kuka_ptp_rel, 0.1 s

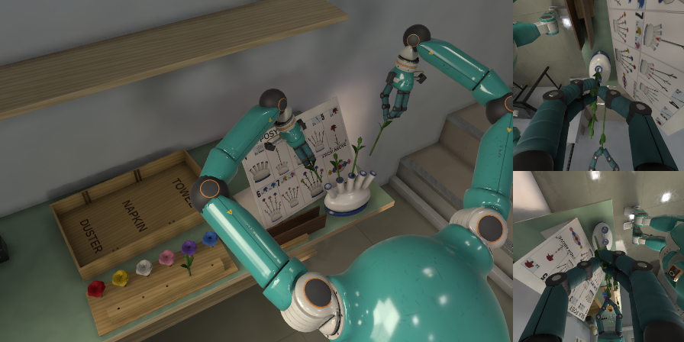R joints 152 77 -101 74 -50 104 36, 521 -276 329, -6 22 -97, -100 6 7, 0, tips 0 -5 144, 12 9 147, -12 13 148. L joints 130 55 -71 84 -55 84 59, 509 6 266, -9 -43 -90, 99 -9 -6, 0, tips 0 7 145, 12 -11 147, -12 -10 147. Torso joints 375. Base. Camera -321 531 1159, 66 -29 -70, -41 -91 -1

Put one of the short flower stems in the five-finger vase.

R: PTP_REL {A1 0.30, A2 0.58, A3 0.19, A4 2.01, A5 0.24, A6 -0.58, A7 1.40}
L: PTP_REL {A1 -0.01, A2 -0.27, A3 -0.11, A4 0.99, A5 -0.62, A6 -0.99, A7 0.78}
